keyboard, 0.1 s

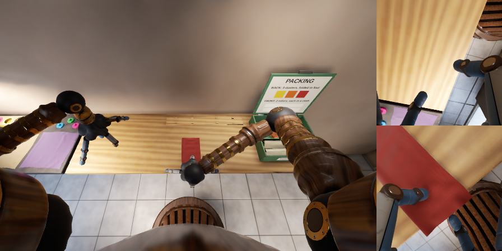R 24 863 255, 0 95 32, 0 32 -95, 62, tips 0 -41 179, 145 0 159, 0 41 179, -145 0 158. L -412 665 355, 1 100 0, 87 0 -50, 79, tips 0 50 179, 146 0 157, 0 -49 179, -146 0 157. Base. Head 0 56. Camera 872, 0 83 56, 100 0 0

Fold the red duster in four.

R> w4 x1
